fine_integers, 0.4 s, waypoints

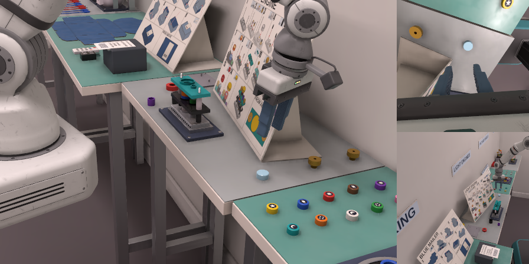R 441 -263 105, -3 21 -98, -99 -13 0, 36. Base. Camera -191 -827 481, 57 70 -42, 78 -62 2
44057,-26308,10475,-22457,19730,2441,3626,0,0,0

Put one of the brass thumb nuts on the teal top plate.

51273,-29998,7356,-24610,17697,2111,3626,-8,0,-4
